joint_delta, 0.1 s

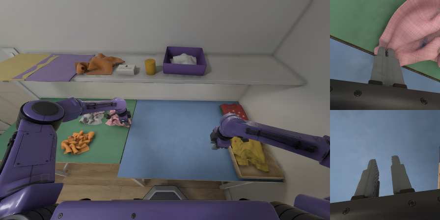R joints 107 76 57 133 -73 -90 -2, 366 -269 132, 0 0 -100, -100 8 -1, 24. L joints 99 32 40 73 -48 -59 -32, 575 279 26, 0 0 -100, 97 24 0, 2. Torso joints 764. Base. Head 0 50. Camera 127 0 715, 64 0 -77, 0 -100 0

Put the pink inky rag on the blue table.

R500499500500501500501500 L538476483598458535574502 B500500500
